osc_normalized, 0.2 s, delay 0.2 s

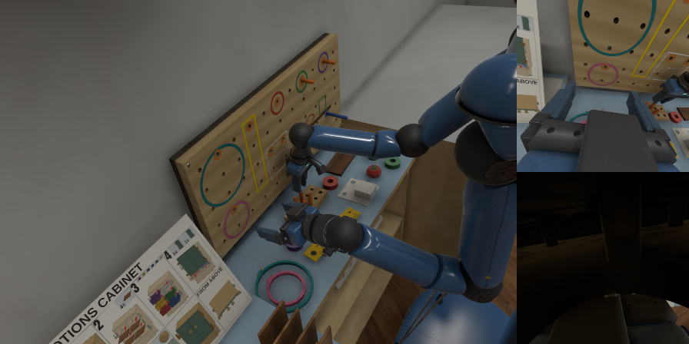R 625 16 107, 14 0 -99, 1 -100 0, 25. L 507 303 276, 93 -10 -35, -10 -99 0, 94. Base. Camera 37 819 1016, 53 -56 -64, -80 -57 -17

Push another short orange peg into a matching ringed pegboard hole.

[-0.003, 0.001, -0.100, 0.000, 0.000, 0.000, 0.47, 0.000, 0.000, 0.000, 0.000, 0.000, 0.000, -1.00, 0.000, 0.000, 0.000]
